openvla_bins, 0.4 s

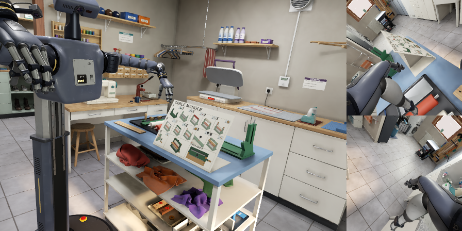R -323 -72 496, -10 97 24, 92 18 -35, 96, tips 15 -12 123, 21 106 124, 4 106 125, -13 107 122, -28 104 102. L -62 -113 1471, -10 96 24, -58 -25 77, 96, tips 15 12 123, 23 -106 124, 6 -106 125, -10 -40 66, -21 -39 60. Base. Camera 499, 10 -97 -24

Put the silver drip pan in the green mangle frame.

128 128 128 128 128 128 255 128 128 128 128 128 128 128 128 128 128 128 128 128 128 128 128 128 128 128 128 128 255 128 128 128 128 128 128 128 128 128 128 128 128 128 128 128 168 129 135
